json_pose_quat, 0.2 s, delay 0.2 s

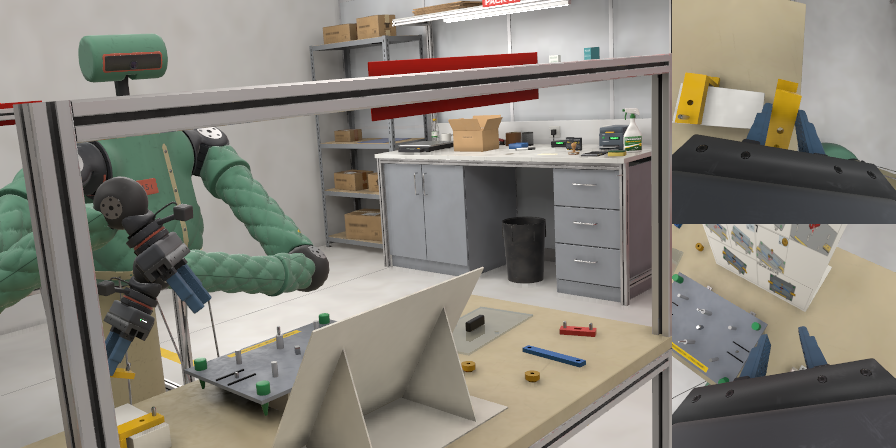R 769 -464 273, 46 28 -84, 53 -85 1, 40. L 505 -482 119, -17 -58 -80, -96 28 0, 33. Base. Camera 1702 -1302 616, -59 79 -18, 81 59 -8
{"right": {"position": [0.769, -0.464, 0.273], "rotation": [0.075, -0.922, -0.264, -0.273], "gripper": 0.040}, "left": {"position": [0.505, -0.482, 0.119], "rotation": [0.254, 0.569, -0.758, 0.192], "gripper": 0.033}, "base": [0.000, 0.000, 0.000]}

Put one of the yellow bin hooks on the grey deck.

{"left": {"position": [0.579, -0.413, 0.134], "rotation": [0.186, 0.604, -0.762, 0.144], "gripper": 0.000}}
